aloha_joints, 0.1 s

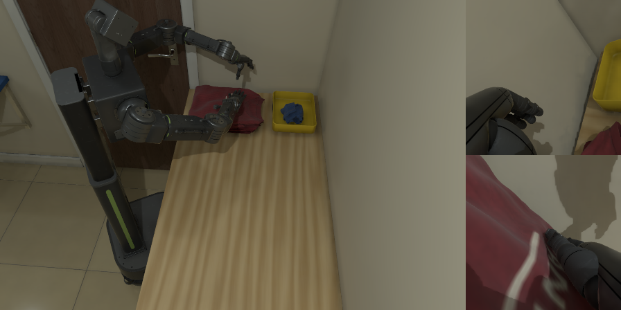R joints 61 1 -94 52 58 -15 12, 592 148 24, 19 25 -95, 58 76 31, 26, tips 47 87 63, 22 121 81, 4 130 85, -15 122 82, -33 101 74. L joints 83 33 -89 88 42 -78 81, 648 160 213, 10 4 -99, -93 -35 -10, 81, tips 12 10 103, 18 -89 104, 3 -90 106, -11 -90 102, -23 -88 86. Torso joints 768. Base. Camera 0 -1111 1265, 27 59 -76, 91 -41 1
[1.454, 0.570, -1.549, 1.529, 0.729, -1.369, 1.421, 1.00, 0.012, 0.010, 0.103, 0.018, -0.089, 0.104, 0.003, -0.090, 0.106, -0.011, -0.090, 0.102, -0.023, -0.088, 0.086, 1.060, 0.012, -1.636, 0.902, 1.007, -0.255, 0.211, 0.32, 0.047, 0.087, 0.063, 0.022, 0.121, 0.081, 0.004, 0.130, 0.085, -0.015, 0.122, 0.082, -0.033, 0.101, 0.074, 0.768, 0.000, 0.000, 0.000]

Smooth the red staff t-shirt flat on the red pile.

[1.454, 0.570, -1.549, 1.530, 0.729, -1.369, 1.421, 1.00, 0.012, 0.010, 0.104, 0.018, -0.089, 0.104, 0.003, -0.090, 0.105, -0.011, -0.090, 0.102, -0.023, -0.088, 0.086, 1.073, 0.054, -1.579, 1.012, 0.908, -0.337, 0.289, 0.32, 0.047, 0.087, 0.063, 0.023, 0.120, 0.082, 0.004, 0.131, 0.083, -0.015, 0.122, 0.082, -0.033, 0.103, 0.072, 0.768, 0.000, 0.000, 0.000]
